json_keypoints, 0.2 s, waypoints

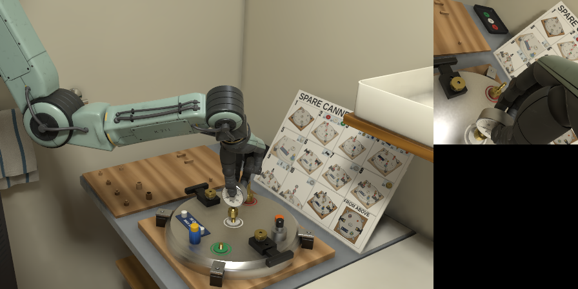R 207 -518 156, 0 0 -100, 96 -29 0, 15, tips 20 36 149, 31 71 150, 9 70 150, -13 52 68. Base. Camera -766 -605 696, 90 13 -41, 15 -99 3
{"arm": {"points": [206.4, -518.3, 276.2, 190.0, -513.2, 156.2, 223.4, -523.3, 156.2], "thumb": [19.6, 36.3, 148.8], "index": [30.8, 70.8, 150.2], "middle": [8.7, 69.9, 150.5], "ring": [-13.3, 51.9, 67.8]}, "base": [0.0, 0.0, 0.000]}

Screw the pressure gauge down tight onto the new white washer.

{"arm": {"points": [206.2, -518.4, 275.7, 196.9, -515.5, 155.6, 216.0, -521.3, 155.7], "thumb": [21.2, 51.3, 143.9], "index": [29.7, 63.5, 148.1], "middle": [7.9, 61.2, 146.9], "ring": [-13.3, 52.0, 67.9]}}
